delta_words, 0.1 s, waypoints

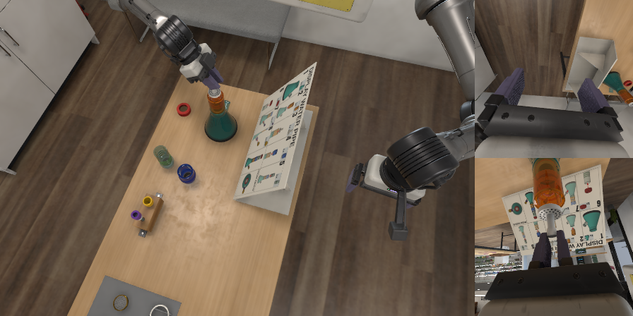R -92 708 548, 52 82 -22, 39 0 92, 14. L 266 603 180, 0 100 0, -93 0 37, 94. Base. Camera 991, -3 92 40, 100 4 0

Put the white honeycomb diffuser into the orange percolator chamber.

R right 1 down 2 tipaway 0 close 2 L right 0 B500500500
